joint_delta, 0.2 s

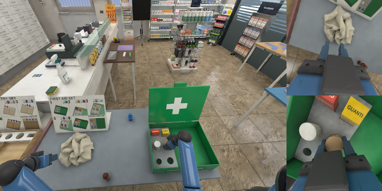R joints 7 -5 108 14 -89 -44, 458 -206 842, 26 21 -94, 63 -78 0, 52. L joints 52 -3 132 20 -105 -32, 369 461 993, 49 9 -87, 17 -99 0, 34. Torso joints 716. Base. Camera 113 -7 1647, 73 -6 -68, -8 -100 0

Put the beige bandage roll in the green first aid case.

R500498493500509498491 B500500500
